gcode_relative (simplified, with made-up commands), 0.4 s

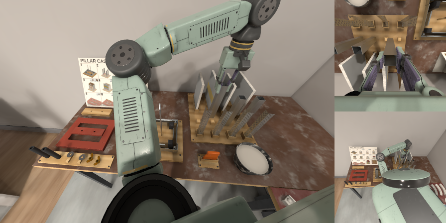R 544 -365 251, 0 0 -100, 37 93 0, 27. Base. Head -17 47. Camera 232 -24 528, 65 -20 -73, -30 -95 0

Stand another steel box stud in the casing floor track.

G91 G1 X22.6 Y86.2 Z1.2 A0.0 B0.0 C0.0 S14.5
